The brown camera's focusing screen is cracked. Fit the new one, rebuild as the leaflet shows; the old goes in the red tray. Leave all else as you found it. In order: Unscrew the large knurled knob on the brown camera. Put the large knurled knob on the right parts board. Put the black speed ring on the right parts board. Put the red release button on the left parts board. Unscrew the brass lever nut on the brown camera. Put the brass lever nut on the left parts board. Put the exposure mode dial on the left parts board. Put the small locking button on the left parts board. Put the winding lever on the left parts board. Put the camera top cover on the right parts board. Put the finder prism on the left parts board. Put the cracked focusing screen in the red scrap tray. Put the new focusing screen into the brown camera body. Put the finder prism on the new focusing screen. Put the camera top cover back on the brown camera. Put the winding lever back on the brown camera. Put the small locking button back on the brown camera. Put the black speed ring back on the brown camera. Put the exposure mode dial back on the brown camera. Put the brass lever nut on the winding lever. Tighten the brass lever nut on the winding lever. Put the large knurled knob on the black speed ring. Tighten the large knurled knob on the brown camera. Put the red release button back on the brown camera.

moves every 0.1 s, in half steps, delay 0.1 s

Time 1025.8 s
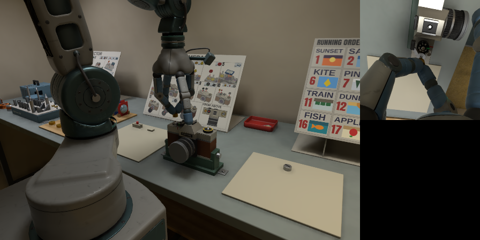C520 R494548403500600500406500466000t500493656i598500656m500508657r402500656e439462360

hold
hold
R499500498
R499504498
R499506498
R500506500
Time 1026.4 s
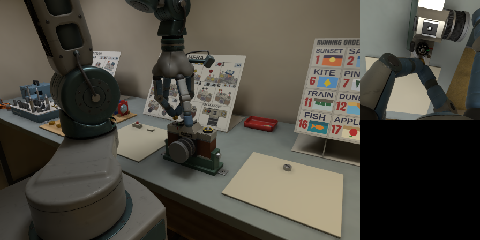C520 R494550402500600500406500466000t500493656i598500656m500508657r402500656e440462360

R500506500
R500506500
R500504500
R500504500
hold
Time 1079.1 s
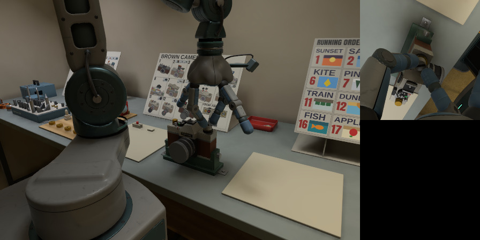C520 R515552387500600500418500442012t500485658i622500639m500516658r377500638e451461367

R500496500500408500500m500498500
R500496500500388500500
R500498500500384500500
R500498500500384500500
R500498500500384500500
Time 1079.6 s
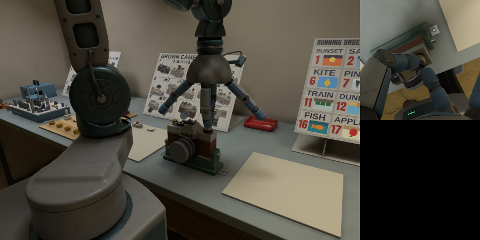C520 R515551387500600500481500402010t500486658i624500638m500515658r376500638e451461366

R500500500500384500500
R500500500500386500500
R500500500498386501500
R500500500498384501500
R500500500500384500500
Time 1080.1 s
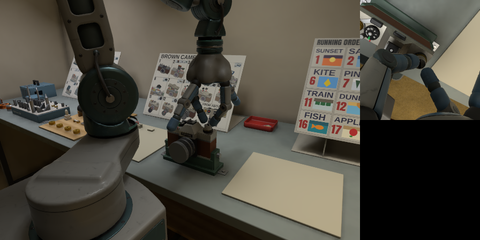C520 R515551387500600500569500428010t500486658i624500638m500515658r376500638e451462364

R500500500500386500500
R502500499500386500500
R502500499500384500500e505500496
R500500500500384500500
R498500501500384500500
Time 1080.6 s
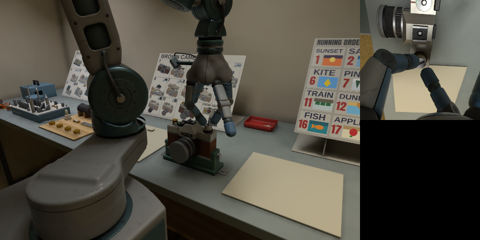C520 R515551387500600500594500534010t500486658i624500638m500515658r376500638e451462362

R500500500500386500500
R502500499498386501500
R500500500499386498500
R500500500499384498500
R500500500500384500500
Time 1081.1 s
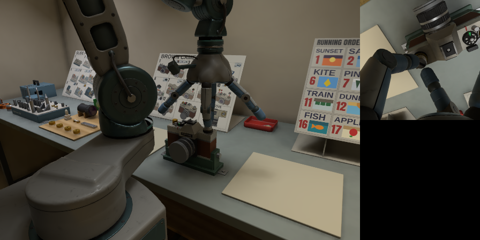C520 R515551387500600500517500599010t500486658i624500638m500515658r376500638e453463358

R500500500500500500500
hold
hold
hold
hold
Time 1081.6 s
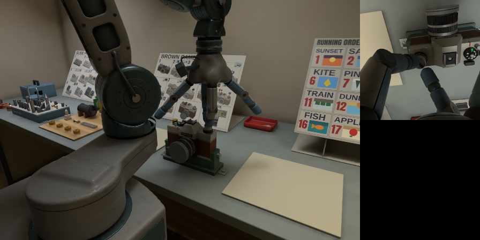C520 R515551388501600500495500600010t500486658i624500638m500515658r376500638e453464357

hold
R500502500
R500506500t500505500m500495500
hold
Rt500505500m500494500
